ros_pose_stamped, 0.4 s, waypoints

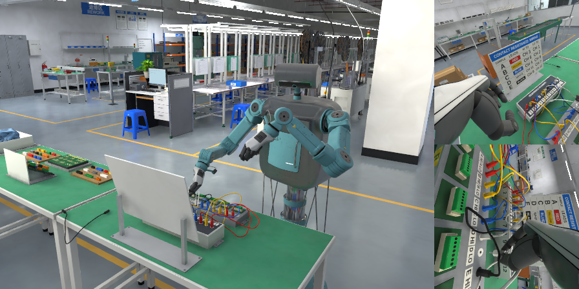R 529 -264 91, 48 -30 -83, 58 82 4, 0, tips 16 37 123, 16 58 125, 7 45 63. L 520 131 383, -12 -45 -89, -99 -2 14, 11, tips 17 -29 106, 17 -65 108, 6 -43 74. Base. Camera 1469 1046 832, -62 -73 -28, -76 65 1
right_pose: {position: {x: 0.5295, y: -0.2640, z: 0.0907}, orientation: {x: 0.294, y: 0.910, z: -0.070, w: 0.285}}
right_gripper: {position: 0.0000}
right_thumb: {thumb_x: 0.0156, thumb_y: 0.0373, thumb_z: 0.1234}
right_index: {index_x: 0.0159, index_y: 0.0576, index_z: 0.1251}
right_middle: {middle_x: 0.0069, middle_y: 0.0448, middle_z: 0.0627}
left_pose: {position: {x: 0.5199, y: 0.1311, z: 0.3832}, orientation: {x: 0.703, y: -0.670, z: 0.115, w: 0.210}}
left_gripper: {position: 0.0107}
left_thumb: {thumb_x: 0.0173, thumb_y: -0.0286, thumb_z: 0.1064}
left_index: {index_x: 0.0175, index_y: -0.0653, index_z: 0.1076}
left_middle: {middle_x: 0.0064, middle_y: -0.0434, middle_z: 0.0742}
base: {forward: 0.0000, left: 0.0000, turn_left: 0.000}

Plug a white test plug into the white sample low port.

right_pose: {position: {x: 0.5275, y: -0.2635, z: 0.0878}, orientation: {x: 0.370, y: 0.880, z: -0.098, w: 0.280}}
right_thumb: {thumb_x: 0.0190, thumb_y: 0.0608, thumb_z: 0.1129}
right_index: {index_x: 0.0211, index_y: 0.0335, index_z: 0.1135}
right_middle: {middle_x: 0.0069, middle_y: 0.0448, middle_z: 0.0626}
left_pose: {position: {x: 0.5200, y: 0.1314, z: 0.3838}, orientation: {x: 0.704, y: -0.668, z: 0.115, w: 0.211}}
left_gripper: {position: 0.0102}
left_thumb: {thumb_x: 0.0172, thumb_y: -0.0283, thumb_z: 0.1063}
left_index: {index_x: 0.0175, index_y: -0.0649, index_z: 0.1068}
left_middle: {middle_x: 0.0064, middle_y: -0.0433, middle_z: 0.0733}
base: {forward: 0.0002, left: 0.0004, turn_left: 0.001}
